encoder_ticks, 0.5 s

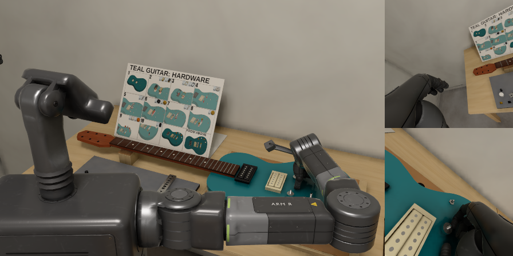R joints 82 97 -83 101 69 -51 37, 425 -574 48, 0 1 -100, 91 -40 0, 16, tips 17 26 107, 17 70 108, 7 44 74, -10 40 66, -21 39 59. L joints 137 51 -67 95 95 -115 46, 389 268 460, 1 -1 -100, -100 0 -1, 96, tips 15 12 123, 21 -106 124, 4 -106 125, -13 -107 122, -28 -104 102. Torso joints 231. Base. Camera -529 -263 817, 86 2 -51, 0 -100 -2
2979,3148,1100,3201,2831,1467,2474,16,17,26,107,17,70,108,7,44,74,-10,40,66,-21,39,59,3604,2628,1286,3127,3132,736,2570,96,15,12,123,21,-106,124,4,-106,125,-13,-107,122,-28,-104,102,231,0,0,2048

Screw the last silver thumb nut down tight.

2972,3109,1115,3193,2808,1445,2506,14,17,26,107,17,67,107,7,44,74,-10,40,66,-21,39,59,3604,2628,1286,3128,3132,736,2571,96,15,12,123,21,-106,124,4,-106,125,-13,-107,122,-28,-104,102,231,0,0,2048
